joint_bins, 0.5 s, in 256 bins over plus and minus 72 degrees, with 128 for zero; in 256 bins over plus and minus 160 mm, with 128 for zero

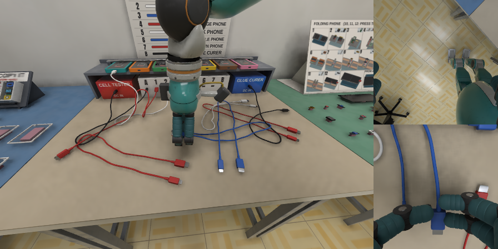R joints 72 69 -85 127 73 -71 -55, 328 -221 34, 0 0 -100, -66 75 0, 7, tips 0 -11 128, 12 11 129, -12 16 131. L joints -3 145 30 86 -36 101 -69, 346 331 490, 0 0 -100, 0 -100 0, 126, tips 0 75 145, 12 -74 147, -12 -74 147. Torso joints 486. Base. Head -46 39. Camera 168 -61 254, 54 -56 -63, -72 -70 0

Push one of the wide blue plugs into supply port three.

130 130 130 130 131 126 128 0 128 128 128 128 128 128 128 128 128 128 128 128 128 128 128 128 255 128 128 128 128 128 128 128 128 128 128 128 128 128 128 128
